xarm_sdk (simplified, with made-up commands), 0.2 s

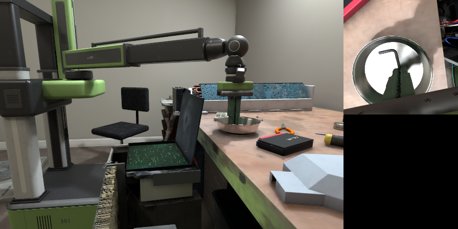R 729 -513 711, 0 0 -100, -100 0 0, 5. Camera 445 -1186 873, 10 98 -18, 100 -10 -1
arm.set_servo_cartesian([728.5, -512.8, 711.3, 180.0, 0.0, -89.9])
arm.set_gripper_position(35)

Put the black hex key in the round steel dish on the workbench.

arm.set_servo_cartesian([728.5, -512.8, 707.9, 180.0, 0.0, -89.9])
arm.set_gripper_position(3)
